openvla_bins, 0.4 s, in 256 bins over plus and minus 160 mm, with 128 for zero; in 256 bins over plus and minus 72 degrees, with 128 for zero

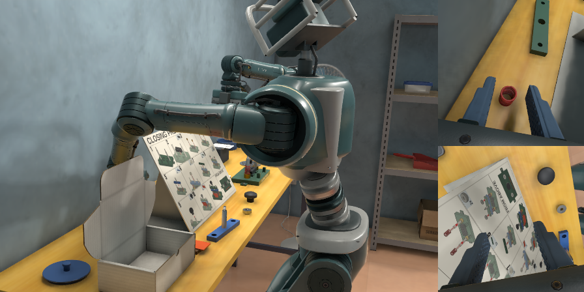R 27 -66 1616, -9 99 10, 88 13 -46, 54. L -268 143 1544, 7 48 88, 99 6 -11, 38. Base. Camera 544, 3 -97 -22

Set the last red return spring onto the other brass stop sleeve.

128 128 128 128 128 128 126 127 142 131 128 128 128 89 128 128 128
